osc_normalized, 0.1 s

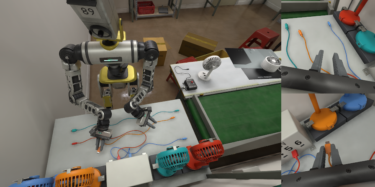R 489 -108 84, 71 -24 -66, -32 -95 0, 16. L 376 231 89, 34 69 -64, 90 -43 1, 27. Base. Camera 652 99 885, -55 7 -83, 9 100 2

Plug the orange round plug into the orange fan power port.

[0.027, 0.112, -0.026, -0.005, 0.000, 0.103, 1.00, -0.063, 0.119, -0.023, -0.005, 0.004, 0.114, 0.52, 0.000, 0.000, 0.000]
